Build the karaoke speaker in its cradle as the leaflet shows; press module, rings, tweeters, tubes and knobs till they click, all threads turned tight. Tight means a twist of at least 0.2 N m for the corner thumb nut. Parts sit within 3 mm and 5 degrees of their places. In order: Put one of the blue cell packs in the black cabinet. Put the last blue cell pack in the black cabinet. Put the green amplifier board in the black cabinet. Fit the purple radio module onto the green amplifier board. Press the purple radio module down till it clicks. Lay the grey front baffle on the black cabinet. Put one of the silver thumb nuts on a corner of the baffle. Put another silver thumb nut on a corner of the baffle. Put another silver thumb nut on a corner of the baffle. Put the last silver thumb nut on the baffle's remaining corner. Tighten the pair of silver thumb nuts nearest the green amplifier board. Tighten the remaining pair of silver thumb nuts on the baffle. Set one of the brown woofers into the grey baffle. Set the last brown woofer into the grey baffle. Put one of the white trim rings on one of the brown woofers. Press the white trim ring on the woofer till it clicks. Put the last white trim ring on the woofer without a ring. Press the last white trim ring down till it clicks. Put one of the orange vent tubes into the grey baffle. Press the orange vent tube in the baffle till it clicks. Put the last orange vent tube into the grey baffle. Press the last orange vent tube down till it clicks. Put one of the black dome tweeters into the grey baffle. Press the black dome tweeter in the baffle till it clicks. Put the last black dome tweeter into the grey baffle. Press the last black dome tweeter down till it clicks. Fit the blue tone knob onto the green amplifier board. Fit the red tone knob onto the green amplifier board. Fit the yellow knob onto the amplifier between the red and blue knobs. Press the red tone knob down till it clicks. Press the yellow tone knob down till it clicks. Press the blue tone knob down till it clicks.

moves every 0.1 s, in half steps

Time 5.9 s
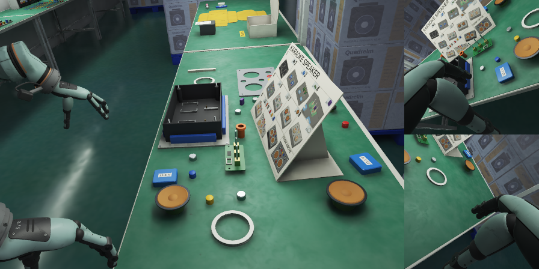C533 R450591310500600500593500537080t513490603i518589604m503590605e429550225 L417596421500600500407500463081t513510603i518411604m503411605e333570449

R499498499 L499496499
R499504499 L499504499e501498501
R500520500e506518503 L500522500e499498504
R500538500e509532503 L500538500e502508507
R500546500499500501500e511544502 L500546500499500501500e502520507
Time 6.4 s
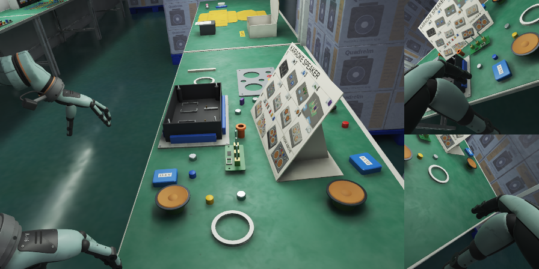C533 R450598310499600500593501537080t513490603i518589604m503590605e430554226 L418603421499600500407499463081t513510603i518411604m503411605e333570450

R501548499e513546501 L500548500e502524507
R499542499e511544500 L499542499e502524507
R494530497501500499500e511542500 L494528497501500499500e503526506
R494512497e508530500 L494510497e504516504
R494496497501500499500 L494496497
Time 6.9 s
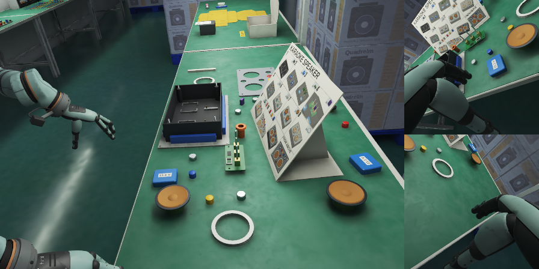C533 R450607310499600500593501537080t513490603i518589604m503590605e433565226 L418612421500600500407500462081t513510603i518411604m503411605e332576452

hold
hold
hold
hold
R500500500 L500498500
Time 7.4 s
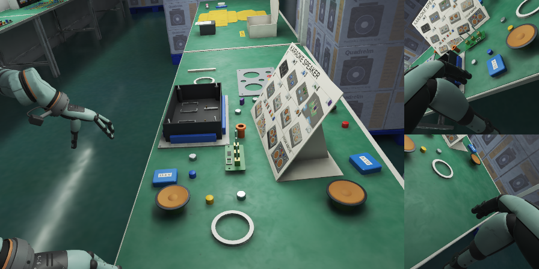C533 R450606309500600500593500537080t513490603i518589604m503590605e433565225 L417612421500600500407500463081t513510603i518411604m503411605e332576452

R496500502501500501500
R487502505504500507500
R481506509509500514500e499498501
R475508512513502521500e497498500
R467506518518504528500e498504496
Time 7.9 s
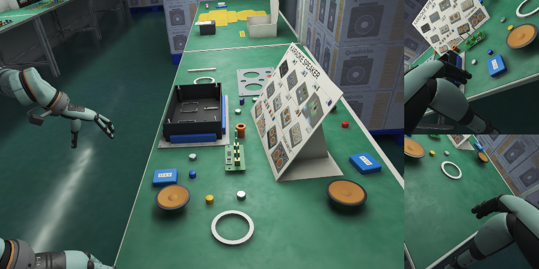C533 R445608312487599508593509537080t513490603i518589604m503590605e433565225 L417611421500600500407500463081t513510603i518411604m503411605e332576452

R458506524522506535500e498504496
R453502527524508542500e497498497
R446494532529512549500e496496496
R439486536535518557500e494500492
R441474540538524565500e493498490
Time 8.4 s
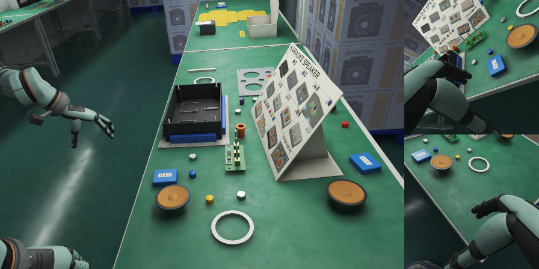C533 R429607322449577537585541532080t513490603i518589604m503590605e431564224 L417611421500600500407500463081t513510603i518411604m503411605e332576452

R445458544541530574500e493498493
R454442547542536581500e493500490
R470426546544544588500e491500492
R492416544543552595500e491498492
R518408539542558602500e493500493
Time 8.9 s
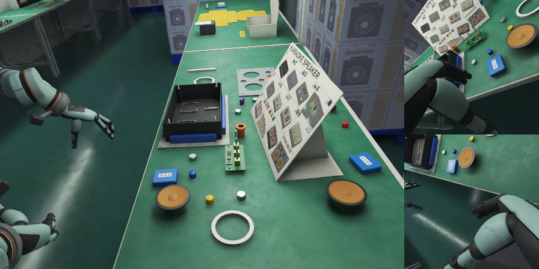C533 R421586337440502580543585530080t513490603i518589604m503590605e429563221 L417611421500600500407500463081t513510603i518411604m503411605e332576452

R552408529542564608500e491500489
R580418517542570610500e493504490
R602434502538572615500e494502492
R617458486537572619500
R619488475534572622500
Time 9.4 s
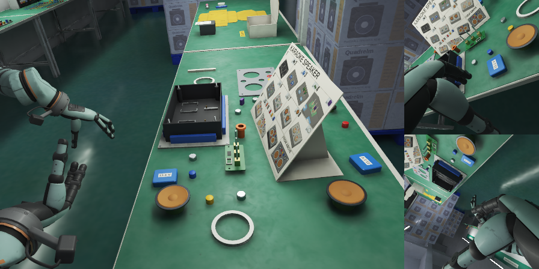C533 R451567339533452581473578557080t513490603i518589604m503590605e427563219 L417611421500600500407500463081t513510603i518411604m503411605e332576452

R612516468534570625500e507506507
R598538463531568625500e510508510
R579552459531564625500e510506510
R561554455534562619500e507500510
R541550453532564612500e505490510
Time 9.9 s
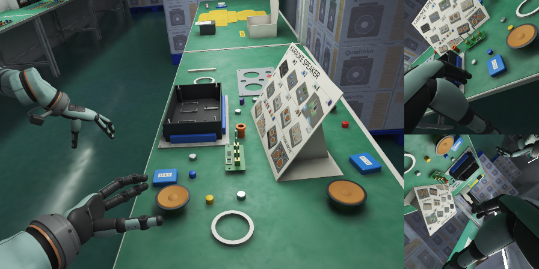C533 R476582326593520530467510594080t513490603i518589604m503590605e428563220 L417612421499600500407499463081t513510603i518411604m503411605e332576452

R524544451531564605500e502486507
R510536452530562597500e499486504
R496530455528560587500e497486503
R484524458525558578500
R479518464521554571500
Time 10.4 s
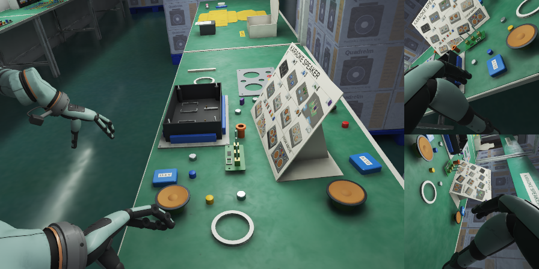C533 R475594313554584499531481593080t513490603i518589604m503590605e426559220 L417611421500600500407500463081t513510603i518411604m503411605e332576452

R473512470518550563500
R469506477515544555500
R471502481512536546500
R474500484510530539500
R476498488507526531500
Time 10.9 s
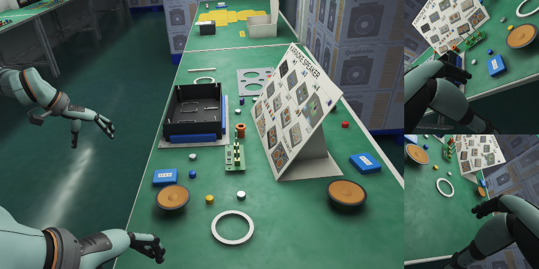C533 R467596307510600499569494573080t513490603i518589604m503590605e425557219 L417612421500600500407500463081t513510603i518411604m503411605e332576452

R481496491505518524500
R487498493503512514500
R491498497502506507500
R496496499
hold
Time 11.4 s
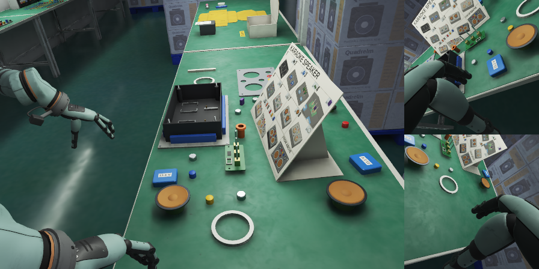C533 R464596306500600500574500567080t513490603i518589604m503590605e424556219 L417612421500600500407500463081t513510603i518411604m503411605e332576452

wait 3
R497496500
R496494499
hold
hold
L514508500501488499500t500499500i500501500m500501500
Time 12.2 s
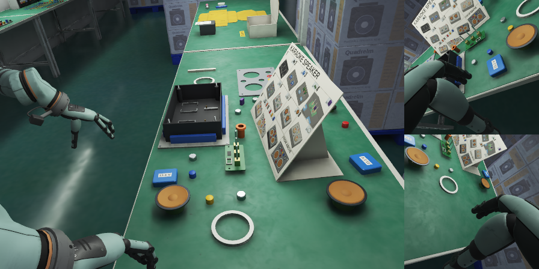C533 R464596306500600500574500567080t513490603i518589604m503590605e424556219 L418612421500600500408500461081t513510603i518411604m503411605e332576452

L534522502501472499500t500496501i500503501
L554534504500456500500t500499500i500501500
L568544506500446500500
L577550506501438499500i500499500
L579552506501434499500
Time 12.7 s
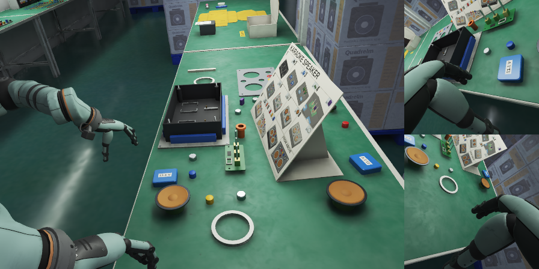C533 R464596306500600500574500567080t513490603i518589604m503590605e424556219 L435624423499600499436499423081t513509603i518412605m503411605e355584447

L581554507501434499500
L581552507501434499500
L577550506503438497500
L571548506503442497500
L555538505501454499500
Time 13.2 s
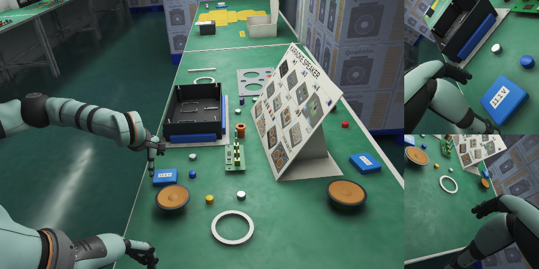C533 R464596306500600500574500567080t513490603i518589604m503590605e424556219 L457639425499600499489499401081t513509603i518412605m503411605e382590430

L535526503501468499500
L516512501501484496500
hold
hold
L496496502500500500500
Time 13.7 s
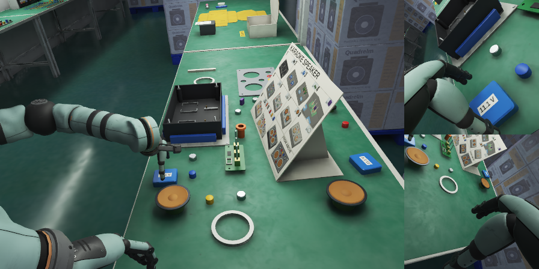C533 R464596306500600500574500567080t513490603i518589604m503590605e424556219 L461641425501600500499500400081t513509603i518412605m503411605e388592423

hold
L497502500t500493501i500503501m500503500
L496520502t500491501i500505501m500505500
L493540502500498500500m500505500
L493544502t500494500i500503500m500505500
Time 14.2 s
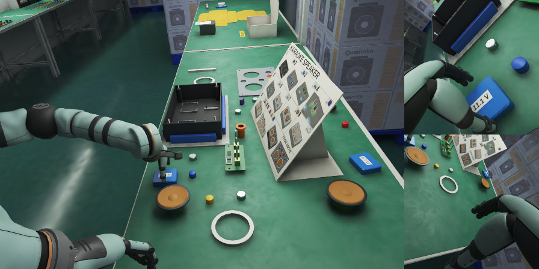C533 R464596306500600500574500567080t513490603i518589604m503590605e424556219 L460648425500600500500500400071t513500604i518417606m504416605e388595422

L494540503t500495500i500503499m500505500
L496522502t500494500i500503500m500505500
L497504500500500500500t500498500i500504500m500505500
Li500505500m500505500
Lm500505500
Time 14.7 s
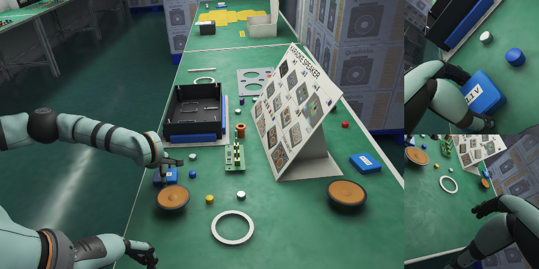C533 R464596306500600500574500567080t513490603i518589604m503590605e424556219 L460652425500600500500500400060t513496604i518424605m504424605e388598421

Li500504500m500505500
Li500505500m500501500
Lm500499500
Lt500496500i500501500m500501500
Lt500487500i500505500m500504500
Lt501479499i500511500m500507500
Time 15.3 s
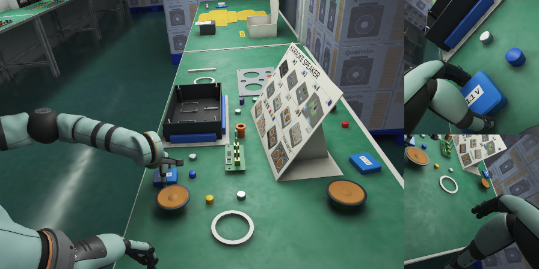C533 R464596306500600500574500567080t513490603i518589604m503590605e424556219 L460652425500600500500500400056t513495604i518427605m504426605e388598422

Lt501478498i500513499m500508499
Lt501478498i500515499m500509499
L494496500
L494494500i499514499
L494494500
L496494499
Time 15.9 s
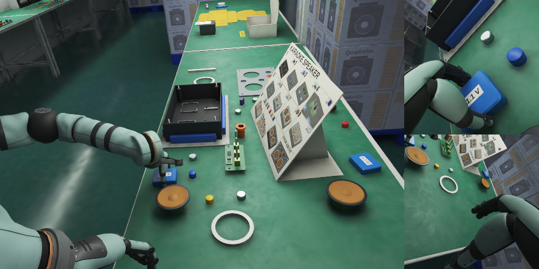C533 R464596306500600500574500567080t513490603i518589604m503590605e424556219 L460652425500600500501500400055t513494605i518427605m504427605e387598422

hold
hold
L494470497500504500500
L487444493500512500500
L464430483500532500500
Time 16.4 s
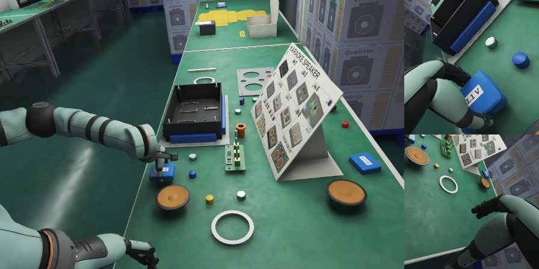C533 R464596306500600500574500567080t513490603i518589604m503590605e424556219 L458645424500600500493500400055t513494605i517427605m503427605e386595425

L441422469500556500500
L425422463499568501500
L421424459499574501500
L424428459499574501500
L429432461499568501500
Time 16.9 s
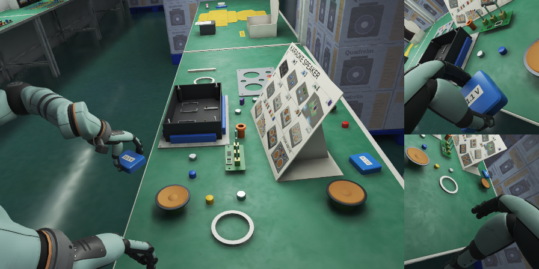C533 R464596306500600500574500567080t513490603i518589604m503590605e424556219 L438625414501600500434501425055t513494605i517427605m503427605e366586442

L444446469499554501500
L460460479499540501500
L477476489500522503500
hold
L497496497
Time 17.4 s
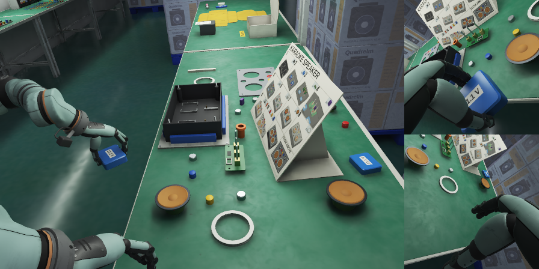C533 R464596306500600500574500567080t513490603i518589604m503590605e424556219 L431618410500600500417500444055t513494605i517427605m503427605e356583447

hold
hold
B504502501
B510505503
B517508505
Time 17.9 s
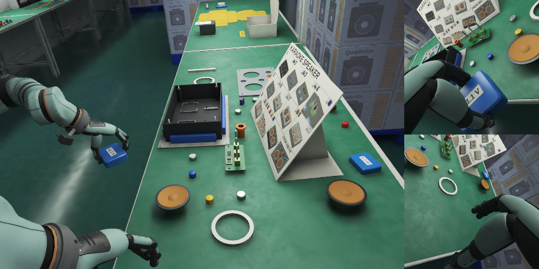C533 R466595309500600501574500567080t513490603i518589604m503590605e426556221 L432618412500600501418500443055t513494605i517427605m503427605e357583449

B524511507
B531515509
B536518511
B542521513
B547523515
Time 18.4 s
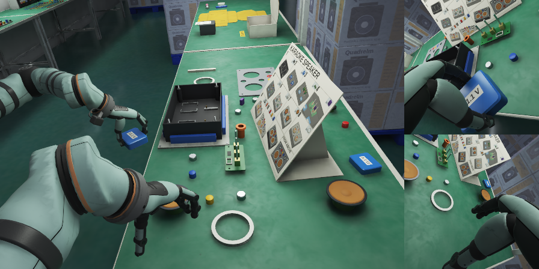C533 R480596331500600500571500570080t513490603i518589604m503590605e443556240 L443618433499600500420500440055t513494605i517427605m503427605e366583465

B551525516
B555527517
B558529517
B560530518
B561530519
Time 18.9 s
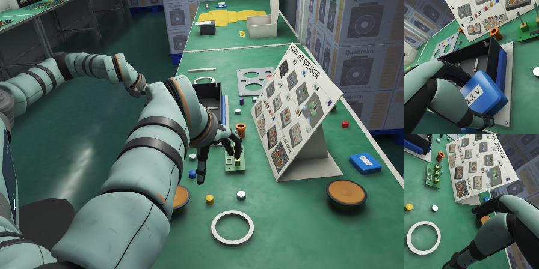C533 R502596369500600500566500575080t513490603i518589604m503590605e470556274 L458618468499600500424500435055t513494605i517427605m503427605e378583493

B562531519
B562531519
L497496500 B562530519
B560529518
B557529517
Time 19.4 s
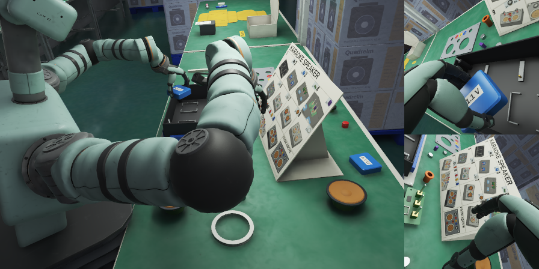C533 R523596410500600500560500580080t513490603i518589604m503590605e497556313 L471619506499600500429499429055t513494605i517427605m503427605e390582525

B553527517
B549524516
B545522514
B540520512
B535517510
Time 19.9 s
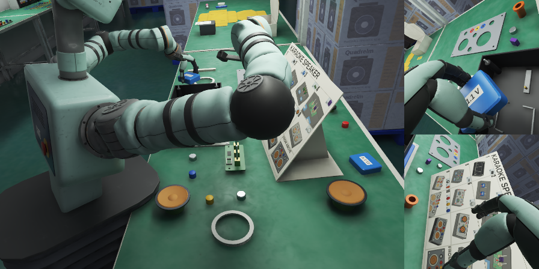C533 R535596442500600500556500583080t513490603i518589604m503590605e516556345 L479619535499600500433499425055t513494605i517427605m503427605e396582551

B528514508
B521510507
B515507505
B508504502
hold
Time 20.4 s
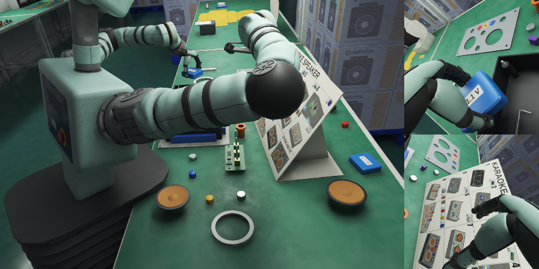C533 R539596453500600500554500584080t513490603i518589604m503590605e523556358 L481619545499600500435499424055t513494605i517427605m503427605e399582561

hold
L494498489500516500500
L492504482500534500500
L489510476500550500500
L483512471499564499500
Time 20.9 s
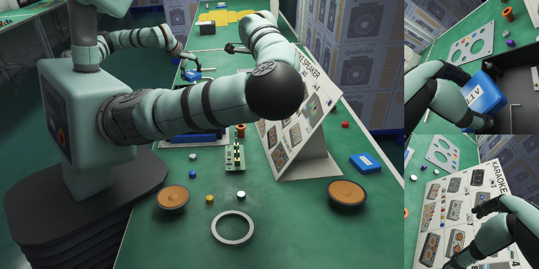C533 R539596453500600500554500584080t513490603i518589604m503590605e523556358 L479620540499600500415499447055t513494605i517427605m503427605e394585561

L480512465499570499500
L480514462500572500500
L485522467500566500500
L486536474499554499500
L491558483499534499500
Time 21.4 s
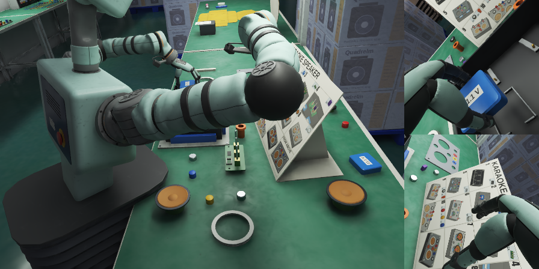C533 R539596453500600500555500584080t513490603i518589604m503590605e523556358 L475629532500600500400500503055t513494605i517427605m503427605e384592561

L496574493500514500500
L497570497
L497552497
L497526497
hold
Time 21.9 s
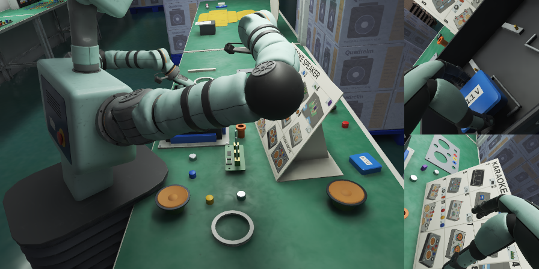C533 R539596453500600500555500584080t513490603i518589604m503590605e523556358 L475643531500600500400500506055t513494605i517427605m503427605e383602559

L499498499
hold
L499496499499500501500
L496500499497500506500
L494504497496500510500
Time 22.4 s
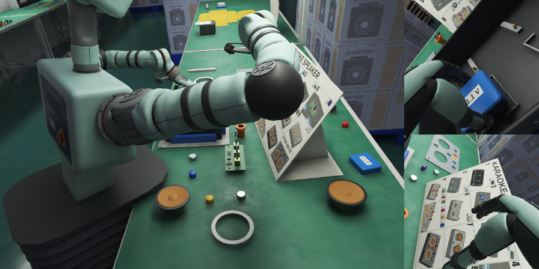C533 R539596453500600500555500584080t513490603i518589604m503590605e523556358 L474644531497600499400497506055t513494605i517427605m503427605e383602559

L496508496496500510500
L497510497496500507500
L500506503
L503500503
L500498500503500497500
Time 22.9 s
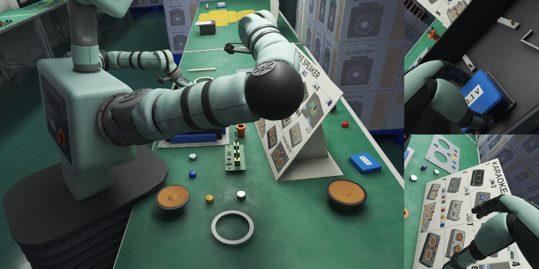C533 R539596453500600500555500584080t513490603i518589604m503590605e523556358 L475647531493600497400493506055t513494605i517427605m503427605e385603559

L499498499505500494500
L497500497507500493500
L497502497505500491500
L496506499504500493500
L494508497
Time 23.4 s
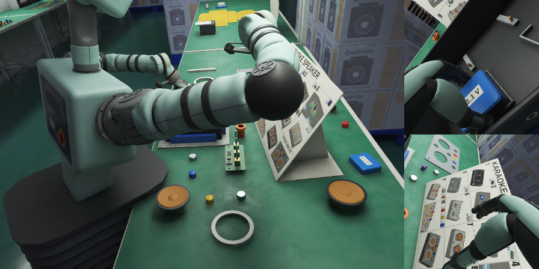C533 R539596453500600500555500584080t513490603i518589604m503590605e523556358 L474648531499600501400499506055t513494605i517427605m503427605e383605559

L496504496501500499500
hold
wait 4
L500498500
hold
L500496500
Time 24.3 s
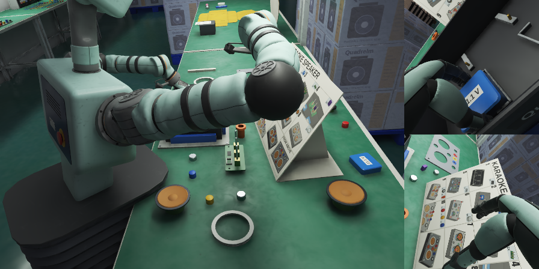C533 R539596453500600500555500584080t513490603i518589604m503590605e523556358 L474649531499600502400499506055t513494605i517427605m503427605e382605558

hold
hold
R494484478500508500500 Lt500484499i500511500m500506499
R488468451500516500500 Lt500494500i500504500m500502500
R489456424501526501500 Lt500501500i500499500m500499500
R494448404501534501500 Lt500501500i500499500m500499500
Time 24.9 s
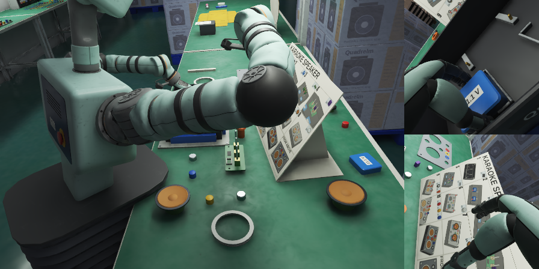C533 R538590443500600501564500577080t513490603i518589604m503590605e518555350 L475649531499600502400499506057t513496605i517426605m503426606e382605558

R508452392504540504500 Lt500501500i500498500m500498500
R523464390506546508500 Lt500502500i500498500m500497500
R547484396509548508500 L499498499t500505500i500494500m500494500
R568502407512546508500 L499494499t500506500i500494500m500494500
R584522422514544508500 L499474501
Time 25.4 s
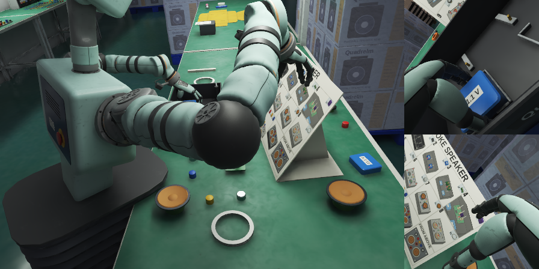C533 R548584415495599510590500544080t513490603i518589604m503590605e502559333 L474649531499600502400499506068t513501605i518420606m503420606e382605558

R594538437516542507500 L499448501
R600548451516536504500 L499422499
R601554463517532502500 L499406499e510454510
R601560471517530502500 L497416500
R601562477518526501500 L499436501
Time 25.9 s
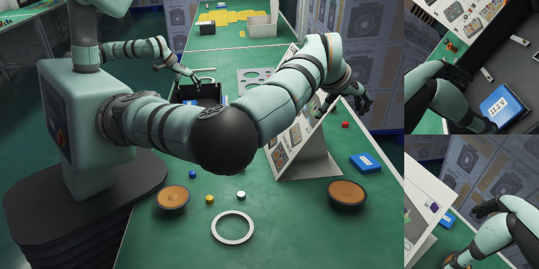C533 R575597404495596528599501512080t513490603i518589604m503590605e503560333 L474629531499600502400499506072t513503605i518419605m503418606e384594561

R598566482518524498500 L499464501
R596570488518522498500 L497486500
R592576498518516498500
R587580507517510497500e561516557
R577586520515502498500e563526564
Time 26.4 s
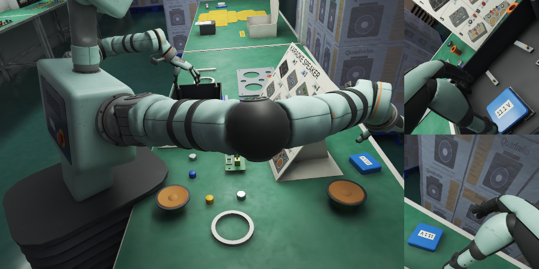C533 R601618403500589545600502496080t513490603i518589604m503590605e516563344 L474625531499600502400499506072t513503605i518419605m503418606e384591561

R565588536514492497500
R541590552511480497500
R519582564508472497500
R501564558506470497500
R490542546503476497500
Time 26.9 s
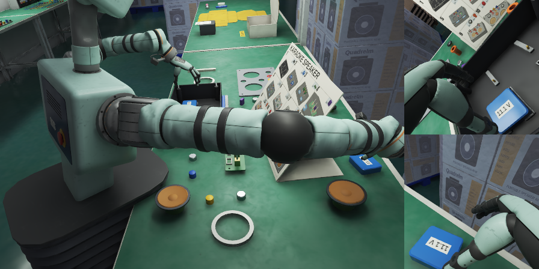C533 R611640417491585552599501516080t513490603i518589604m503590605e529579359 L475625531499600502400499506072t513503605i518419605m503418606e384591561

R490518526501486499500
hold
R497498500
hold
R496500502500502500500
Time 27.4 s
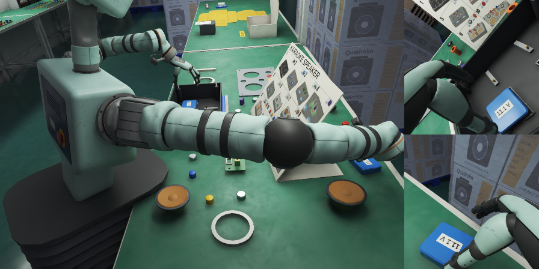C533 R610643420488585552598500522080t513490603i518589604m503590605e530582360 L474625531499600502400499506072t513503605i518419605m503418606e384591561

R486514509499506499500
R477530516499510499500
R478536521500508500500
R488532522
R496518513
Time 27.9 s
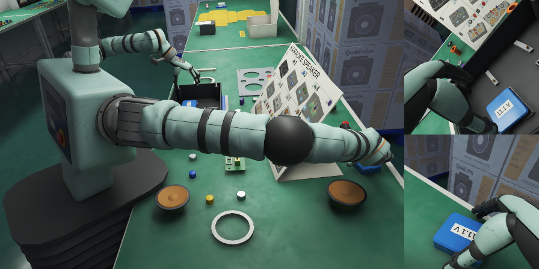C533 R606651424491585552599500517080t513490603i518589604m503590605e531583362 L474625531499600502400499506072t513503605i518419605m503418606e384591561

hold
hold
R497498500t500502501i500498501m499497500 L499498499
Rt500505501i500495501m499495500
R497498500t500504501m499494500
Rt500506500i500495500m500494500
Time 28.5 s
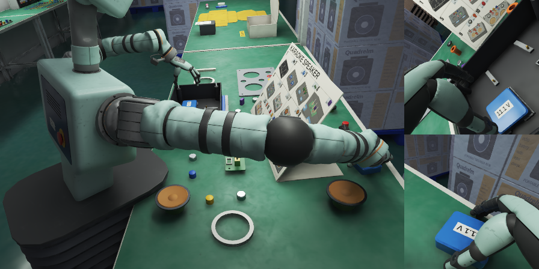C533 R607652425492585552599500517079t513494604i518584605m504587605e531583362 L474625531499600502400499506072t513503605i518419605m503418606e384591561

Rt500506500i500495500m500493501
Ri500495500m499493501
Rt500505500i500495500
Rt500506500i500495500m499495500
Rt500506500i500495500m499495500
